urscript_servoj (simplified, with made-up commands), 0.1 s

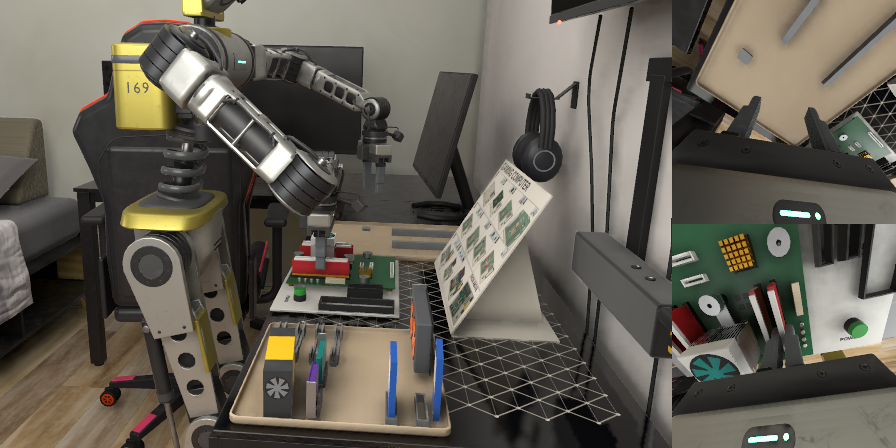R joints 50 16 -92 107 49 -89 93, 278 2 816, 0 0 -100, -2 -100 0, 5. L joints 90 76 -112 105 -96 69 -123, 381 392 911, 0 0 -100, 47 -88 0, 62. Torso joints 477. Base. Camera 392 -1267 1228, -6 97 -25, 100 7 2
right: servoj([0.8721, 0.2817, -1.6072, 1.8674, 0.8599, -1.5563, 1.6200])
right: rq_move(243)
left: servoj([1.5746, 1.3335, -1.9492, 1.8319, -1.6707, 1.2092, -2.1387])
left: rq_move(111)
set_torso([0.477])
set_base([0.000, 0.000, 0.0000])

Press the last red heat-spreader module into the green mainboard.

right: servoj([0.8676, 0.2819, -1.6097, 1.8572, 0.8592, -1.5469, 1.6121])
right: rq_move(254)
set_base([0.000, 0.000, 0.0004])
